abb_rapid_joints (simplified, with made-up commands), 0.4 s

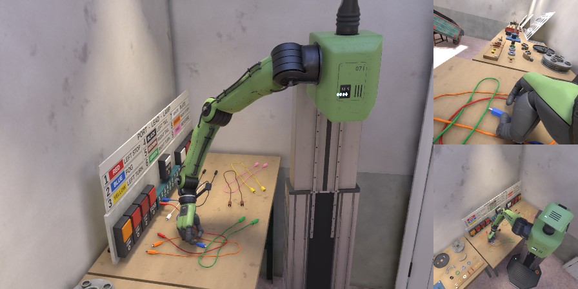R joints -49 40 55 38 71, 62 -475 19, 16 33 -93, 92 -38 3, 9, tips 18 30 106, 18 64 107, 7 44 74, -10 40 66. Torso joints 919. Base. Camera 1221 -363 877, -92 -2 -39, -1 100 -4
MoveAbsJ [-48.7,40.4,54.6,38.0,70.6], v10, fine, tool0;
g_MoveTo 8.6;
Set_thumb [17.6,30.2,106.1];
Set_index [17.7,64.1,107.2];
Set_middle [6.6,43.5,73.7];
Set_ring [-9.9,40.0,65.7];
Set_torso [918.5];
Set_base [0.0,0.0,0.0];

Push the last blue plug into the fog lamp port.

MoveAbsJ [-45.2,37.0,52.2,35.7,67.1], v60, fine, tool0;
Set_thumb [17.6,30.1,107.0];
Set_index [17.8,64.3,108.1];
Set_middle [6.6,43.3,74.6];
Set_ring [-9.9,40.3,66.5];
